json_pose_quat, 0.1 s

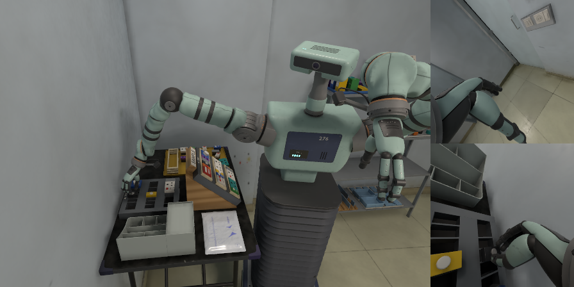R 119 -727 71, -4 -5 -100, 82 -57 0, 16, tips 12 25 104, 18 53 105, 3 53 105. L 534 -6 502, 0 0 -100, -100 0 0, 81, tips 13 10 103, 18 -89 104, 3 -90 105. Base. Camera 956 -258 783, -88 -10 -47, -12 99 1
{"right": {"position": [0.119, -0.727, 0.071], "rotation": [0.015, 0.885, 0.464, -0.029], "gripper": 0.016, "thumb": [0.012, 0.025, 0.104], "index": [0.018, 0.053, 0.105], "middle": [0.003, 0.053, 0.105]}, "left": {"position": [0.534, -0.006, 0.502], "rotation": [0.001, 0.707, -0.707, 0.000], "gripper": 0.081, "thumb": [0.013, 0.010, 0.103], "index": [0.018, -0.089, 0.104], "middle": [0.003, -0.090, 0.105]}, "base": [0.000, 0.000, 0.000]}

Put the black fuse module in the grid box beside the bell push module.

{"right": {"position": [0.120, -0.728, 0.071], "rotation": [0.006, 0.949, 0.315, -0.019], "thumb": [0.012, 0.024, 0.104], "index": [0.018, 0.054, 0.105]}}
